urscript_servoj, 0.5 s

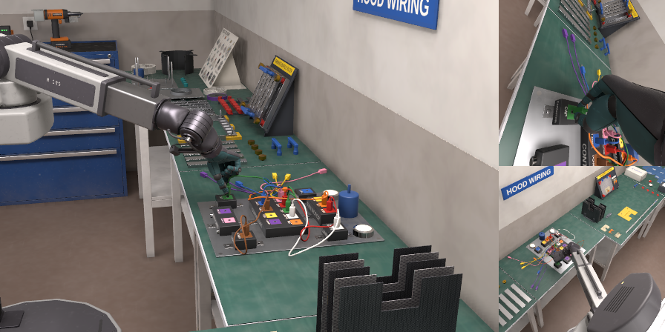R joints 31 77 126 39 -70 -112, 636 -227 57, 23 -14 -96, 45 89 -3, 0, tips 14 39 121, 16 61 122, 7 33 70, -8 29 64, -17 31 57. Torso joints 698. Base. Camera 452 -1829 678, 15 93 -33, 99 -15 0
servoj([0.5419, 1.3352, 0.126, 0.6877, -1.2168, -1.9492])
rq_move(255)
set_thumb([0.014, 0.039, 0.121])
set_index([0.016, 0.061, 0.122])
set_middle([0.007, 0.033, 0.070])
set_ring([-0.008, 0.029, 0.064])
set_little([-0.017, 0.031, 0.057])
set_torso([0.698])
set_base([0.000, 0.000, 0.0000])

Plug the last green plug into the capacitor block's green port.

servoj([0.5339, 1.3553, 0.166, 0.6257, -1.3817, -1.7995])
set_thumb([0.017, 0.052, 0.116])
set_index([0.018, 0.047, 0.118])
set_ring([-0.009, 0.030, 0.064])
set_little([-0.016, 0.031, 0.057])
set_base([0.000, 0.000, -0.0001])
